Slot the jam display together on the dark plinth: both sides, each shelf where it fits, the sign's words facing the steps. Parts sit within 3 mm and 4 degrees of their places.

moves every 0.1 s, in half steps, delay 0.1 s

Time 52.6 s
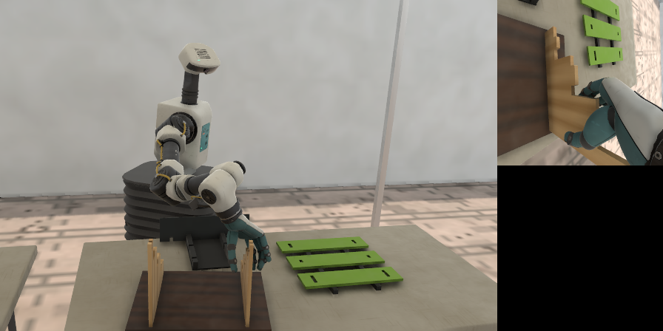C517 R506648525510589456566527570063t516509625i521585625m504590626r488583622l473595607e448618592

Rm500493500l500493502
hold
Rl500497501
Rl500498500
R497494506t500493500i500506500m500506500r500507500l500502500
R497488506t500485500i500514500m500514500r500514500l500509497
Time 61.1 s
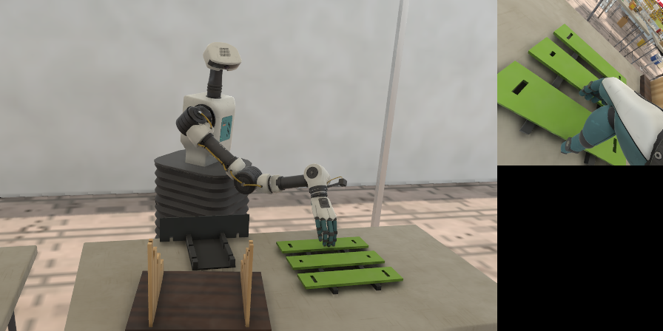C517 R579677632500600500524500403089t515494625i521599625m504599626r488600622l473598606e509647701

R497520504
R500510502
hold
hold
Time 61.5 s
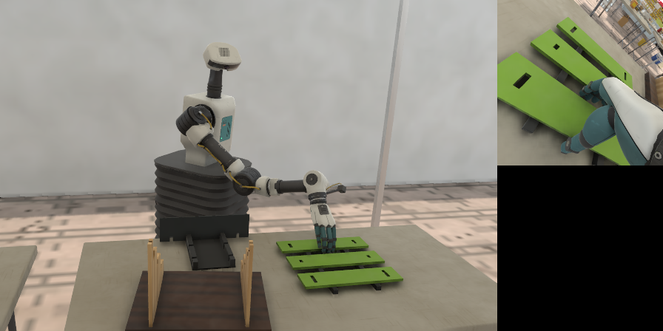C517 R579680632500600500524500403089t515494625i521599625m504599626r488600622l473598606e508648701

hold
Rt500511500i500488500m500489500r500489500l500490504
hold
Rt500510500i500489500m500489500r500489500l500495502
Rt500496500i500501500m500500499r500496500l500498500
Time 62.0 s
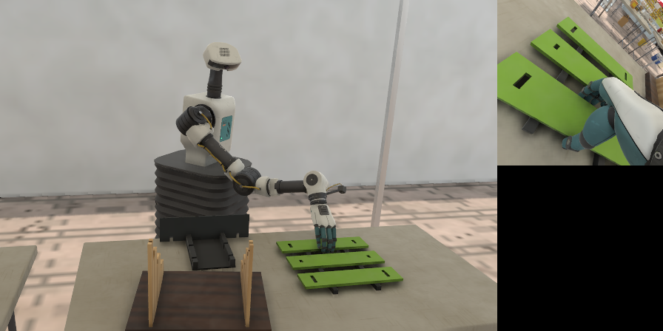C517 R579680632500600500524500403073t515502625i521590625m504590626r488590622l472589609e508648701

Rt500516500i500493500m500497499r500499500l500498500
Rt501536497i500484500m500493499r500497500l500498500
Rt503549492i500475498m500488499r500494500
Rt502545492i500474498m500487499
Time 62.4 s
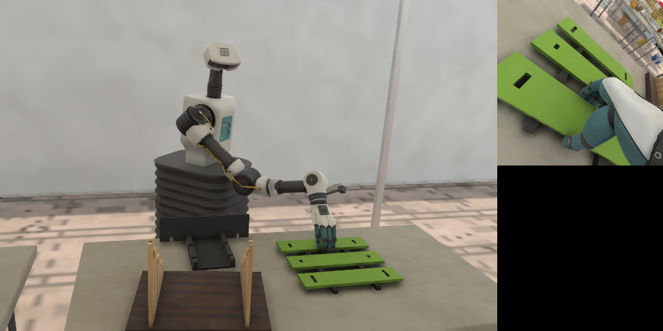C517 R579680632500600500524500403070t516504625i521589625m504590625r488589622l473584611e508648701

Rt502545491i499472497m500485498r500492500l499502498
hold
hold
R499488504
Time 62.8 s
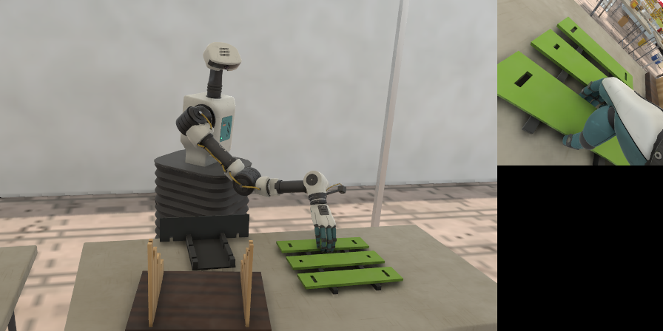C517 R579680632500600500524500403069t516504625i520589625m503589625r487589622l473585609e508648701

R497478504
R500462502
R500454502
R500458502t500545491
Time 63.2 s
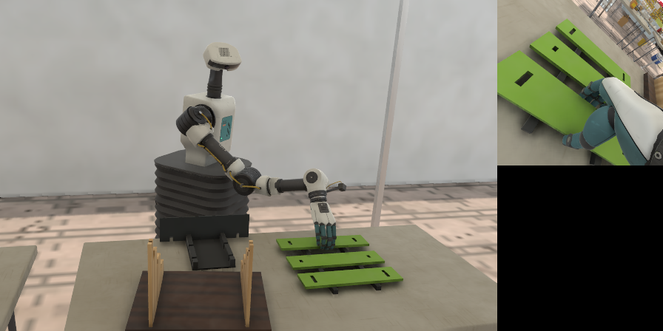C517 R579676632500600500524500403069t517504625i520589625m503589625r487588622l472585609e509647701

R499474504
R500484502
hold
hold
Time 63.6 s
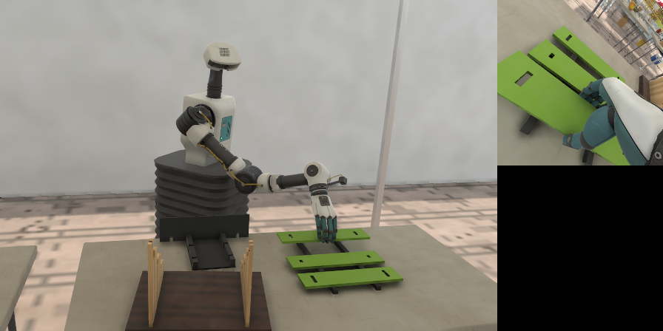C517 R579672632500600500524500403069t516504625i520589625m503589625r487588622l472585609e510646700

Rt499545491i501473497m501486498
hold
R499490504
R499474504e498478498
